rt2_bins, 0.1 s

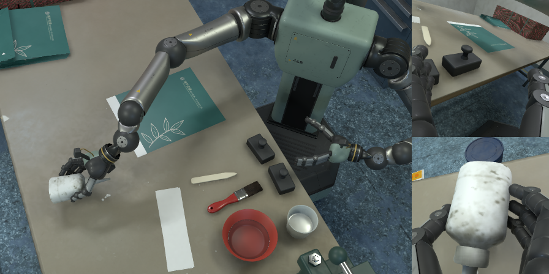R 829 -569 88, 60 -55 -58, -73 -67 -12, 70, tips 0 -44 145, 23 44 147, 0 44 147, -23 34 147. L 397 53 95, 6 -100 -7, -96 -7 26, 126, tips 0 76 145, 23 -74 147, 0 -74 147, -23 -74 147. Camera 1350 3 1425, -53 -16 -83, -36 93 5

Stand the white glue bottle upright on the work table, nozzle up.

0 124 131 131 139 122 122 143 128 128 128 128 128 128 128 128 128 128 128 128 128 128 128 128 128 128 0 128 128 128 128 128 128 128 128 128 128 128 128
